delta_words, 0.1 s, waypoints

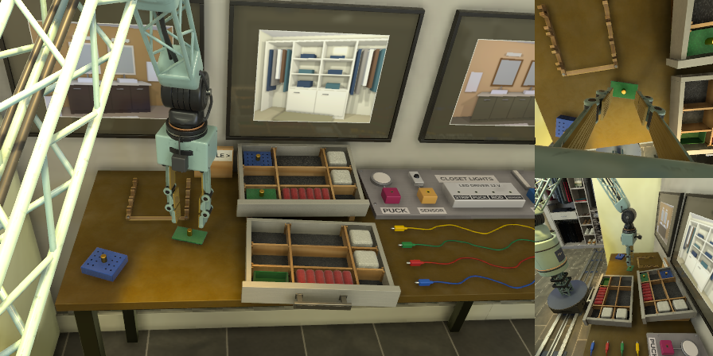R -135 794 928, 0 100 -1, 98 0 -19, 55. Camera 1633, 4 58 81, 100 -7 0

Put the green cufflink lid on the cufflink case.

R down 20 away 1 tipaway 0 close 21
